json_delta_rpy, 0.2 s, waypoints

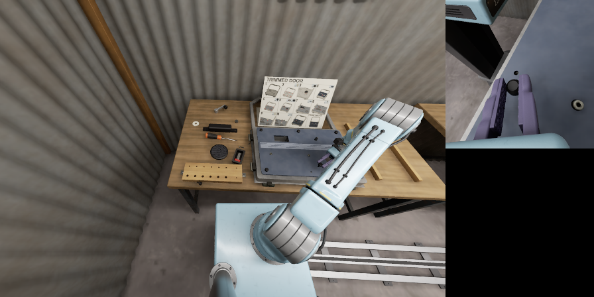R 367 -285 121, -42 80 -43, 89 46 0, 16. Base. Head 0 55. Camera 12 185 741, 57 0 -82, 0 -100 0

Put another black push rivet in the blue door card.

{"arm": {"position": {"x": -1.3, "y": 3.2, "z": -3.7}, "grip": 0.00}}
